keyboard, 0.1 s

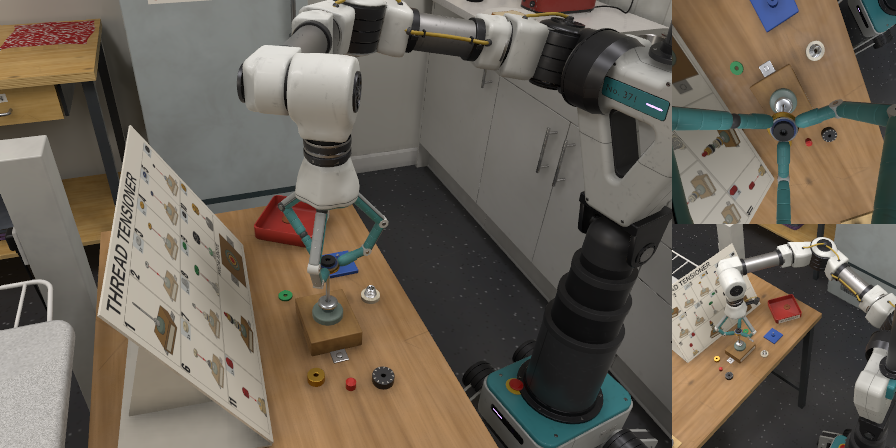R -7 536 611, 0 100 0, 74 0 -67, 28, tips 0 -20 166, 18 10 166, -18 10 167. Camera 640, 1 58 81, 100 -1 0

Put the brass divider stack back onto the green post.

> f1 x15
